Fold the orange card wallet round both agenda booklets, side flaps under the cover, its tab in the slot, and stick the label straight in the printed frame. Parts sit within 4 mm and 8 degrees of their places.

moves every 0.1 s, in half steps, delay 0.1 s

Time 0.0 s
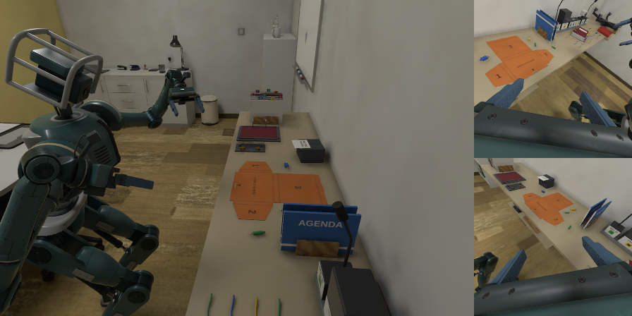C528 R430599399566556550573468440110e360630347 L443597535539556427414492449110e381625598

hold
R500496500 L500496500
R500484500e500484500 L500484500e500484500
R500466500e500466500 L500466500e500466500
R500452500e502452499 L500452500e502454499
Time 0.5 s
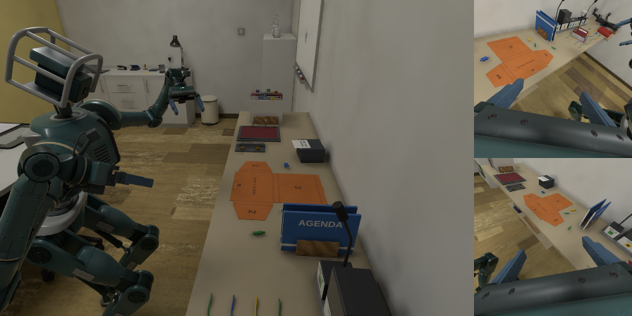C528 R430596399566556550573468439110e360629347 L443595535539556427414492449110e381624598

R500448500e503448498 L500446500e504450500
R500450500e503450498 L500450500e504452500
R500456500e502458499 L500458500e500458500
R500460500e500460500 L500460500e500460500
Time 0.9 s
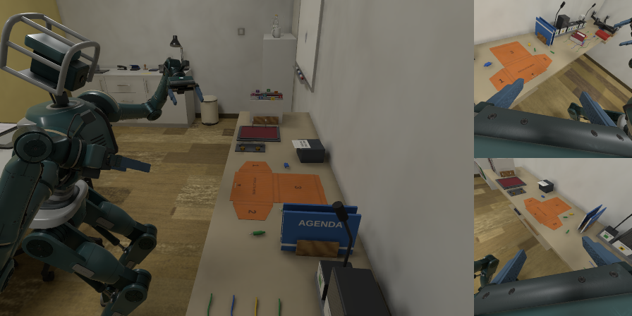C528 R430586399566556550573468440110e361618347 L443584535539556427414492449110e382613598

R500460500e498460501 L500460500e500460500
R500460500e498460501 L500460500e500458500
R500462500e497462502 L500462500e496460500
R500474500e493472504 L500474500e492468502
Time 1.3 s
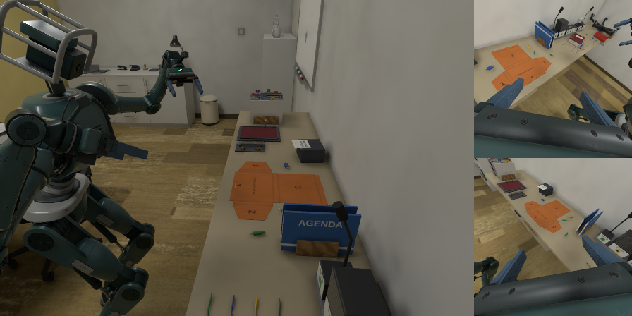C528 R430577399566556550573468439110e361610347 L443576535539556427414492449110e382605598

R500488500 L500488500
hold
hold
hold
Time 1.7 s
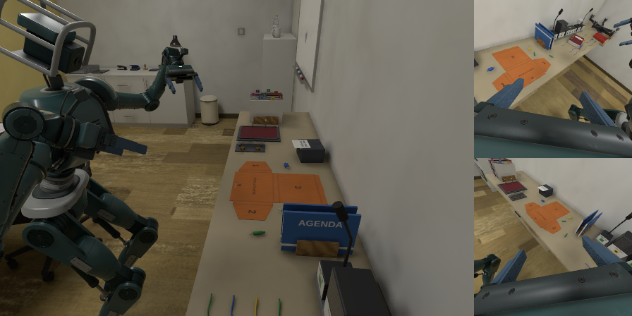C528 R430575399566556550573468440110e360606347 L443574535539556427414492449110e381601598

hold
B501500499
B505502492
B513506479
B523509465
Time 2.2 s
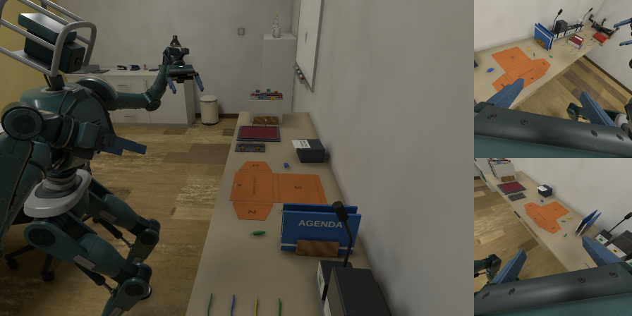C528 R430574398567556549572468438110e360606347 L445573534538556426414493450110e383601598

B533512452
B540514441
B545516433
B549517426
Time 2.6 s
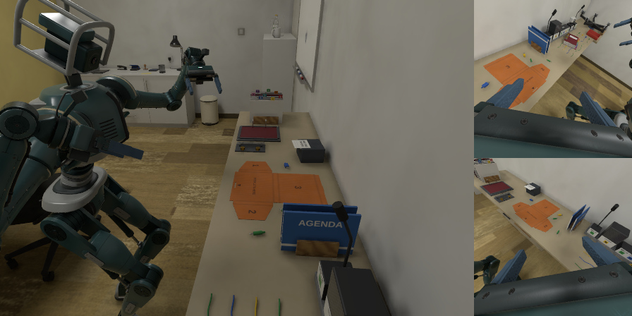C528 R431574392575556537560468427110e353606354 L470573522524556421406492466110e421601596

B550518424
B551518424
B550517425
B547516430
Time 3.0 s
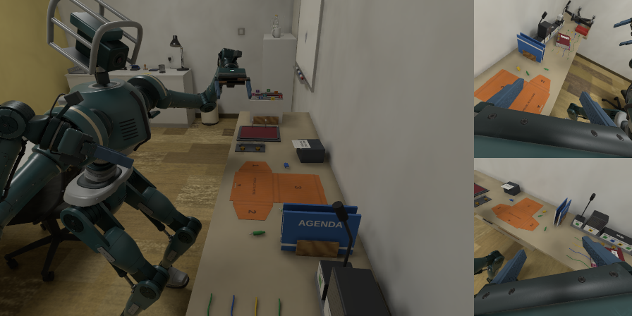C528 R431574384580556521545468417110e348606361 L495573505508556418401492485110e455601589

B541514438
B533512449
B525509460
B516506474
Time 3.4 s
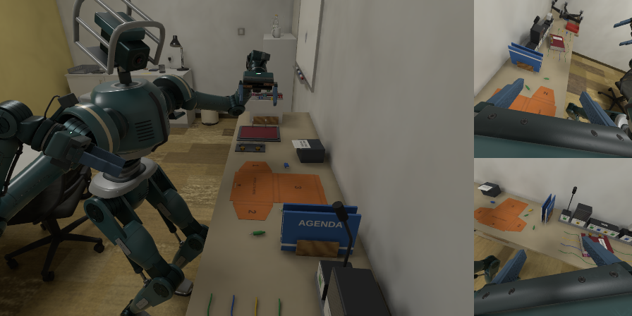C528 R430575377583556507530468410110e344606370 L513574485494556417400492502110e491601574

B507503489
hold
hold
hold
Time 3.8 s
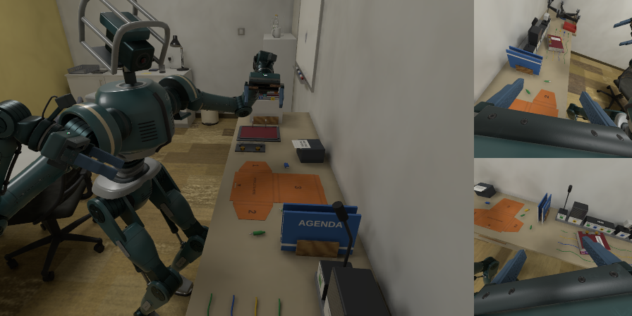C528 R430574376583556505527468409110e343606372 L516573482492556418400492505110e500601569

hold
hold
hold
R511528503510506501500 L502514480501488502494
R524558505520510502500 L502528460503478501486
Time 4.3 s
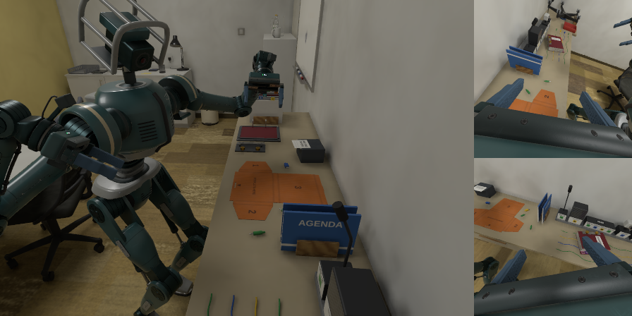C528 R430575376583556505527468409110e343606372 L516573481492556417400492504110e499601569

R532582507528514505500 L501538446504470500500
R533588506531516505500 L503540441504466500489
R541592507531516505500 L504544438503464501500
R549590502530516504500 L504544438503464501492
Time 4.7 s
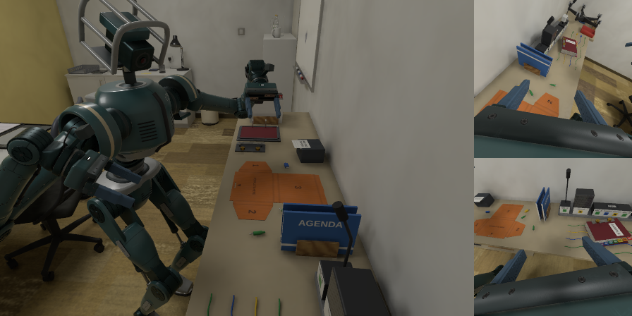C528 R437592378582557508518488402110e340613378 L517582470510559420402492482089e500602567

R562584495528516505500 L504544438503462501500
R568574486525514504500e502476480 L505542440503462501492
R577568481524514505500e518464462 L505544440504462502500
R581564477521514504500e529454451 L503544441505464501493
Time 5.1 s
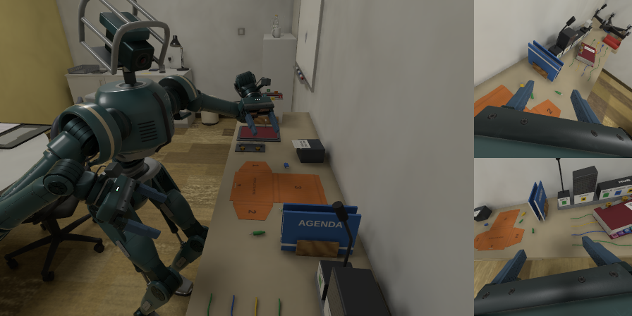C528 R450609377581557511508508401110e339613379 L517591457531561427410492456073e503604557

R586558474520512502500 L504544442504464500500
R584552473517510502500 L503542445503464501492
R562536476513508502500 L504530459503472501500
R543522482507506500500 L502520471502482499500
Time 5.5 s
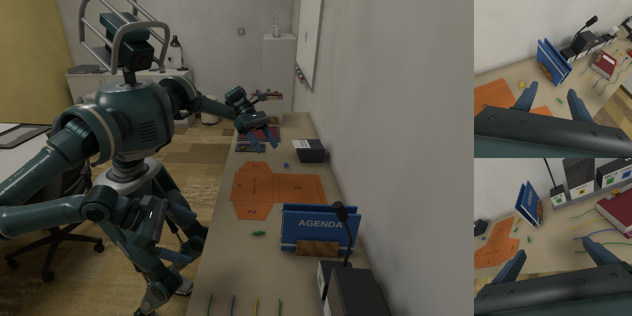C528 R467621372581558513500522402110e347601367 L518600445547563439425493435058e505607541

R530516480504506500500e527458478 L500516479500486500500
R526516481504506500500e528540500 L501516481500488500500
R529518486507504500500e535590512 L500516479503488501500
R546526488510504501500e554590510 L499522470503482501492
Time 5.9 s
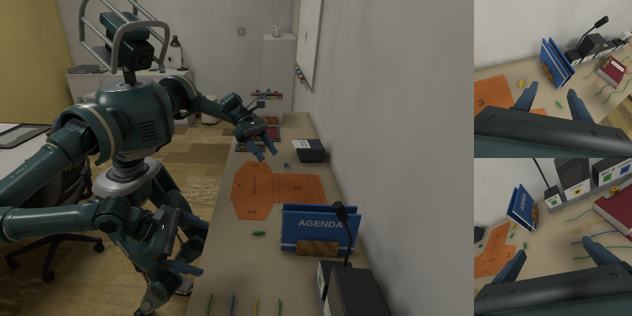C528 R473625369581557513497527404110e353596363 L518603441554563444432494427058e505608533

R566536478513508502500e572574505 L501532458503472501500e503482441
R574542476514508501500 L501542446503466501485e505464433
R564538479513508502500 L501542442503464501500e502456423
R542524485508506502500 L498542444504464502492e494458418
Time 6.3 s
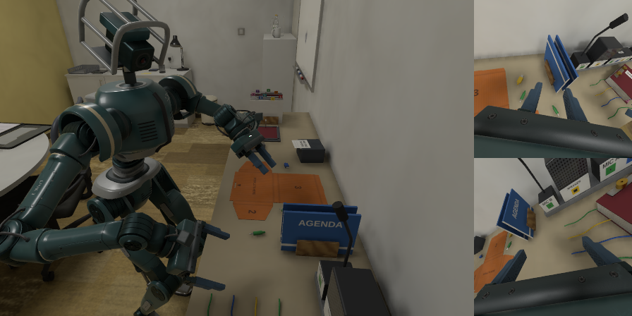C528 R487632366581557515493535407110e367613365 L518611431563565458448496415042e505605522

R518510492 L499544445505464501500e487462417
R504502495 L499544445504464500493e478462413
L499542445503464501500e471462413
L497538451503468501495e467462418
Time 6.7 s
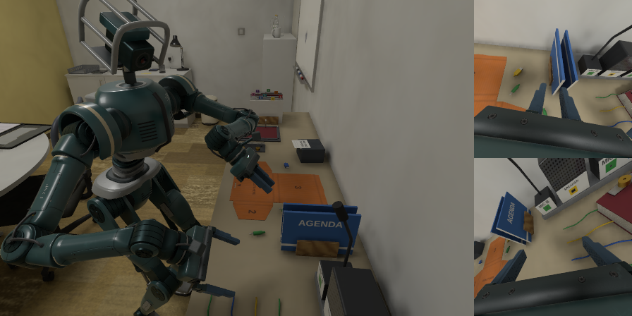C528 R491634364581557515490537408110e373617365 L518620419572566478472499404027e503596504

L498532460503474501500e466472432
L497520471501482502500e473480453
L499510487e488486479
Le500488496
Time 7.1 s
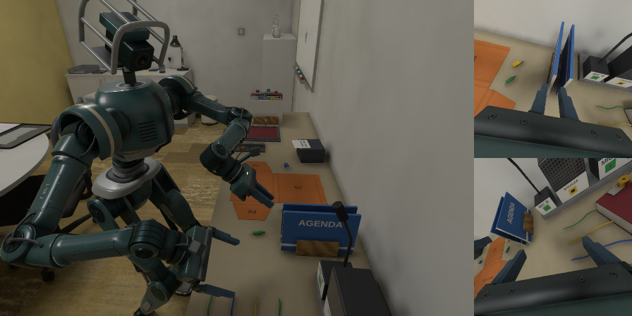C528 R491634364581557515490537408110e373617365 L517626412574567492490500401022e496590489

L500500500500500500500
hold
hold
hold
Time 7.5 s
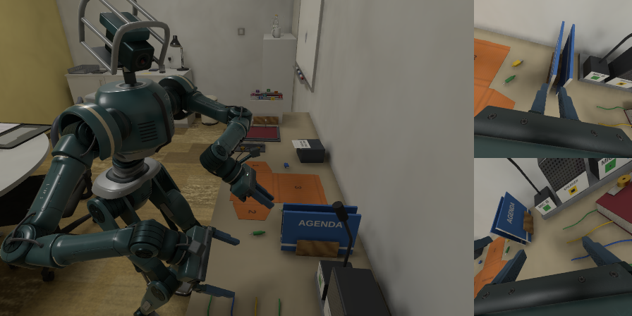C528 R491634364581557515490537408110e373617365 L517626412574567493490500401022e495589489

L512522500e503494505
L525544499e504486502
L536556498e502488499
L537554497
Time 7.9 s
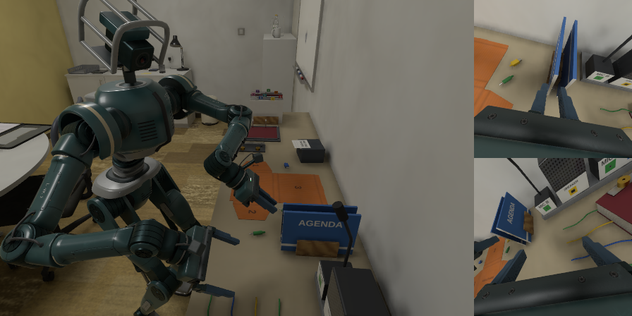C528 R491634364581557515490537408110e373617366 L521631412574567493490500401022e496587489

L537548497
L536538498
L535532496
L530526496
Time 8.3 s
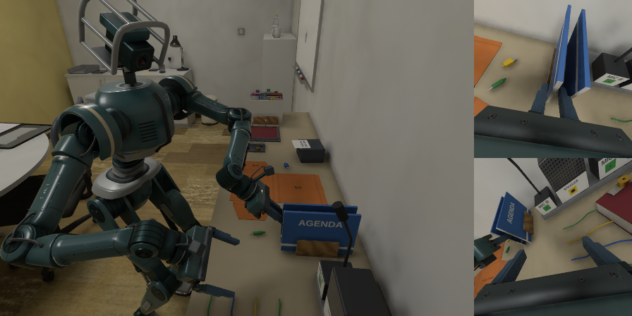C528 R491634364581557515490537408110e373617365 L528641411574567493490500401022e495590489

L518516499
hold
L500500500
L500500500500500500478
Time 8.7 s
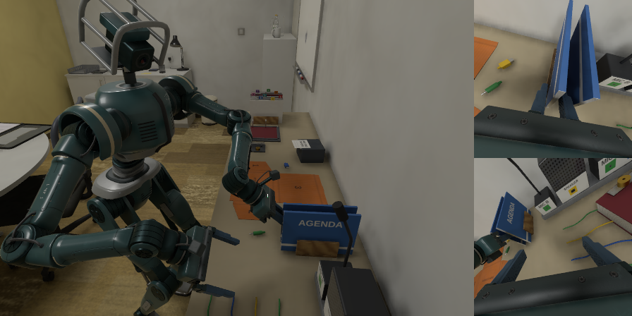C528 R491634364581557515490537408110e373617365 L532644411574567492490500401022e495591489

hold
hold
hold
hold
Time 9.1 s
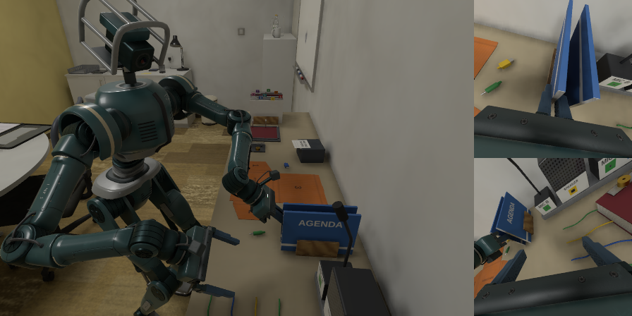C528 R491634364581557515490537408110e373617365 L532644411574567492490500401008e495591488

hold
L487470501
L474440503
L467418507498500501500
L464420518498500501500
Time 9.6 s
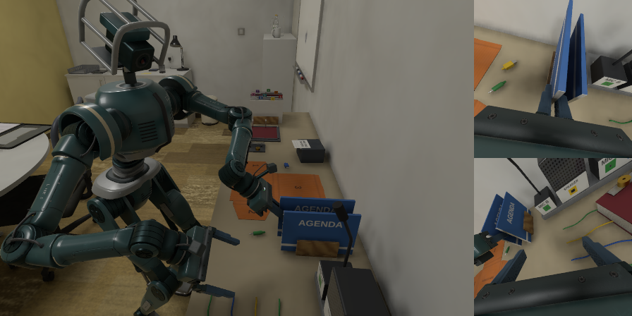C528 R491634364581557515490537408110e373617365 L527634412573568492490500401008e497586490

L463436549495504507500
L465456580494508513500
L469468599492510518500
L470472600492510518500
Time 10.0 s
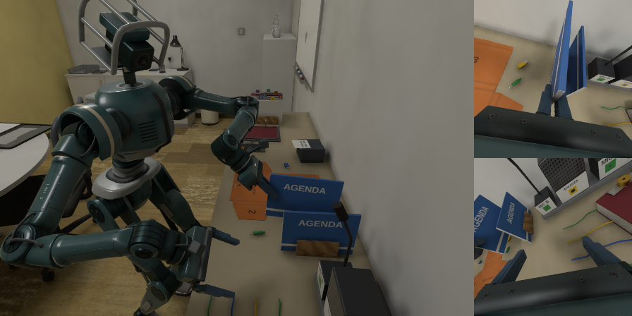C528 R491634364581557515490537408110e373617365 L521624423568572486485495401008e503582500

L471474602490512519500
L471478602490512519500
L471480602490512519500
L471480602491512521500
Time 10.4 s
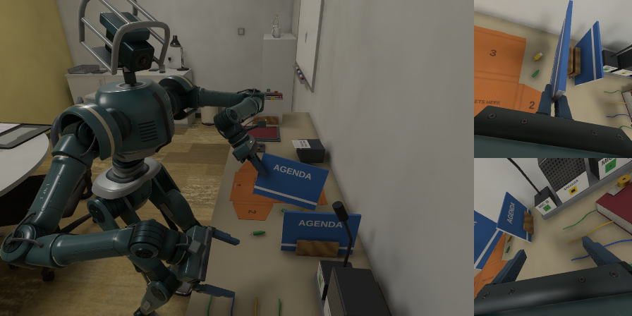C528 R491634364581557515490537408110e373617365 L515619444555580476479486403008e511582524

L474480603489514525500
R500498504 L477478596488516528500
R500498528500498504500 L484480581486516529500e470498628
R501496557500496507500 L493484564485516530500
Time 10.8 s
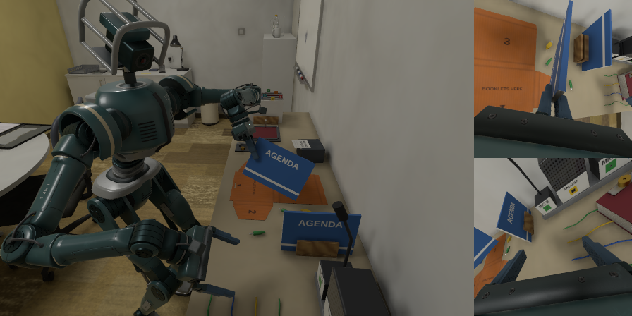C528 R491634365581557515490537408110e373617365 L510614464536586465472474408008e509583551

R502494572501496509500 L498488549485518530500
R503492574502496511500 L502490543485518530500
R503492574502496511500 L503494537486516529500
R502494575502496511500 L503498537485516530500
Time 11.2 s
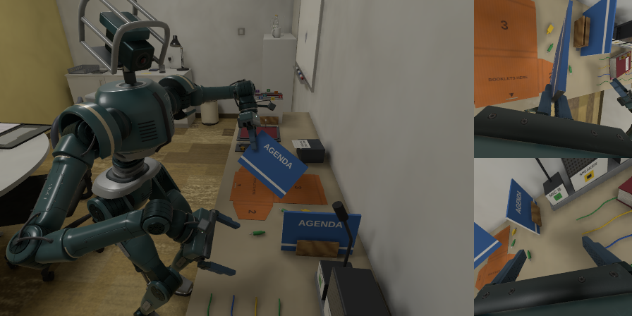C528 R491633379576563517490537408110e376618366 L509612474511587452469457415008e502583572

R502494575502496511500 L503504537485516530500
R502492575502496511500 L504508539485516530500
R502492575502496511500 L504512539486518529500
R502494575502496511500 L504516539486518529500
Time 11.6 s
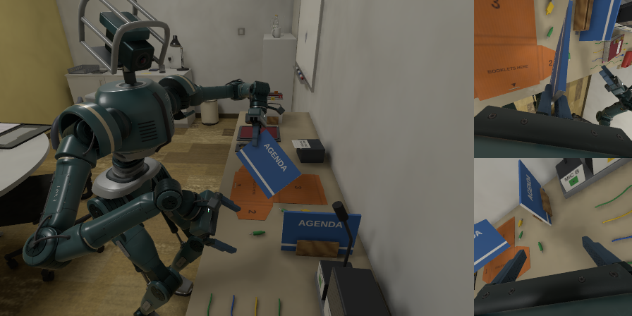C528 R492631395571568520490537408110e383620367 L510613482485581443470442424008e495585582

R503494574502496508500 L504520539486516529500
R502492575501494509500 L502526540485516530500
R502492575502494511500 L502530540484516528500
R502492575502496511500 L504534539484518528500
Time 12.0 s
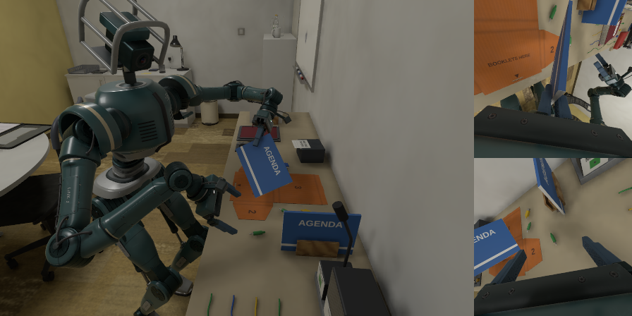C528 R492629411565572522491537408110e394623369 L510618491461569439476429434008e491588586

R502494575502496511500 L505538541485518530500
R502492575502496511500 L503544542486518531500
R502492575502496511500 L503548542486516529500
R502492572501496509500 L504548539485516527500
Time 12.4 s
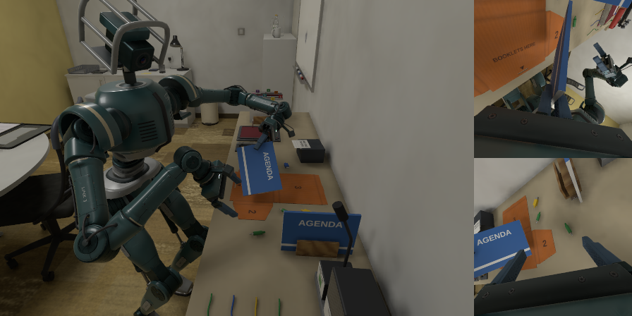C528 R493627427559577525490537408110e406625374 L511626500440551438485418445008e490592586

R503494570501496509500 L504544535488514523500
R501494562502496508500 L504538528490512519500
R500496537 L502522515495508512500
R499498514501498502500 L500508504
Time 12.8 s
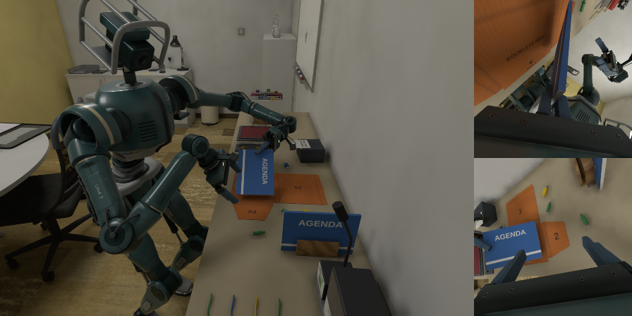C528 R493626440554580527490537408110e418625381 L512635506427536441494412453008e492599582

hold
hold
hold
R511518503490500503500 L500498500498500501500
R520538507479500507500
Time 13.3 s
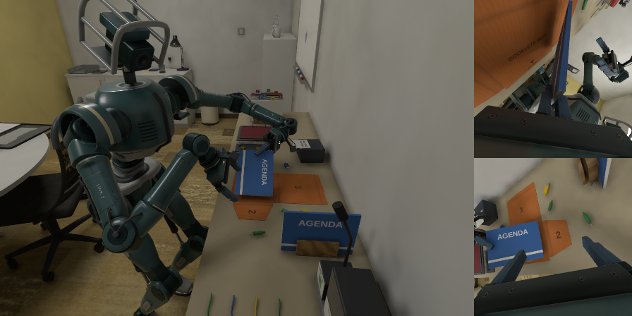C528 R493626441553580527491537408110e420625382 L512636506427536442495412453008e492600580

R530552513472498511500 L500504500
R532556512470498512500 L500508500
R535560512469498511500 L497508499
R533560513469498511500e546484531 L497508499498500501500
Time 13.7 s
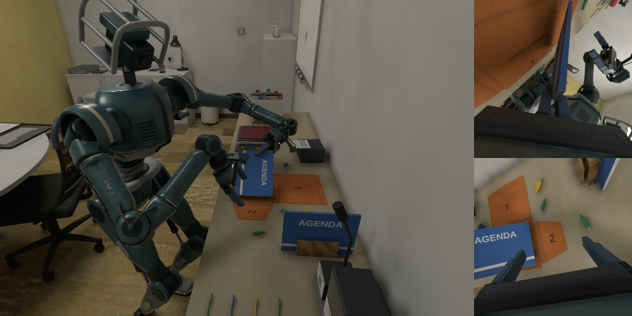C528 R499636443547587513490520403110e428623387 L512636506427535442495412453008e492600580

R530568515473498509500e540480525 L498508501499500503500
R523574517479500507500 L500508500
R513572515489500504500 L500506500
R502558512 L500506500
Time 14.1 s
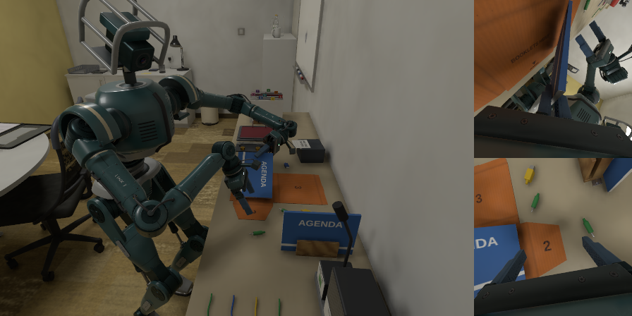C528 R505650446541591495490500401110e435620393 L512638506426534442496412453008e492601580

R500534507 L500504500
R499512503500500500500
hold
R500500500
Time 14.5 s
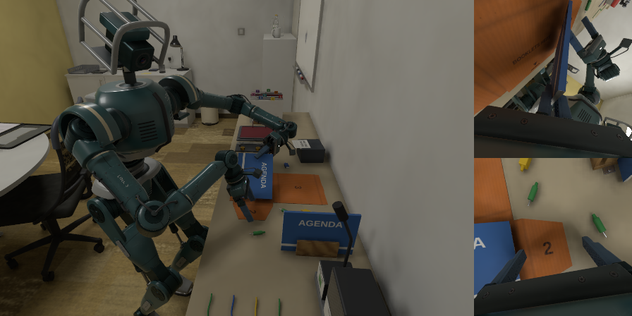C528 R506658448540591494490498401110e435623395 L512639506426534442496412453008e492601580

hold
hold
R499502503 L500506500
R501506506 L500512500
R501506509 L500512500
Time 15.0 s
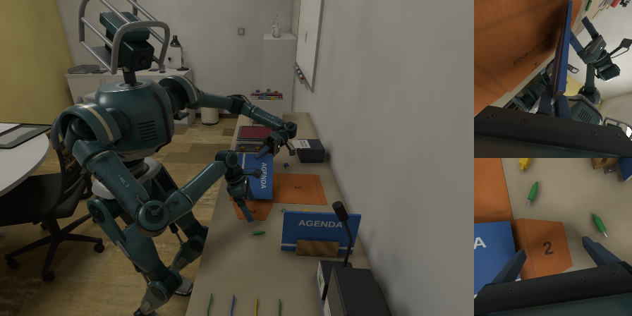C528 R506658449540591494490498401110e435623395 L512641506426534442496412453008e492602579

R502504511 L502506499500500500510
R500504512 L500502500
R501504509 L500502500500500500522
R500504507 L500504504
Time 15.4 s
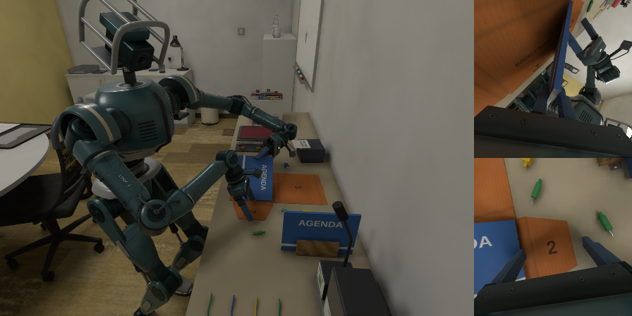C528 R506659451540591494490498401110e436624397 L512641506426534442496412453022e493602579

R501506506 L502508511501500502521
R500510504 L502518515507500500500
R501512502 L502526515513500499521
R500510500 L501530513518500499500
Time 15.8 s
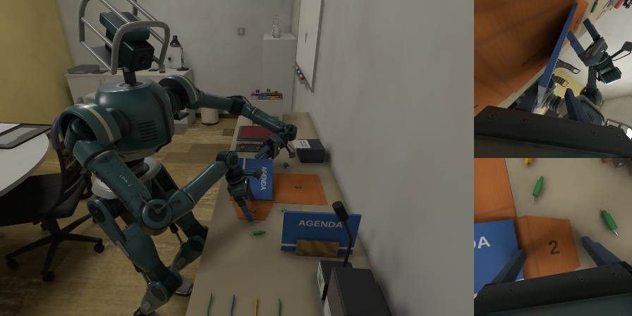C528 R506661452540591494490498401110e436624398 L512644509426536443496413450052e492603579

L502528512520500498521
R500504500 L502524508520500498500
L501520506517500497521
L499514503513500499500
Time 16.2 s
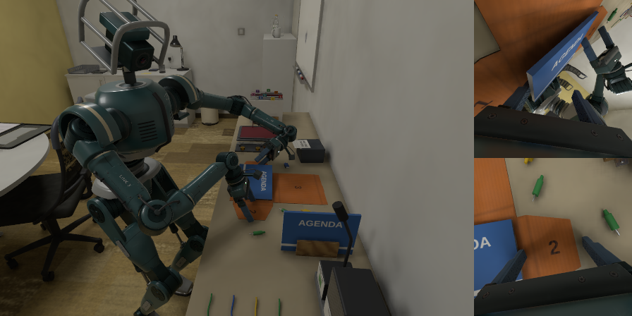C528 R506661452540591494490498401110e436624398 L512650511427545449495422438087e493602578

L501508502511500498514
L502500503509500499500
L501494509
L501494513
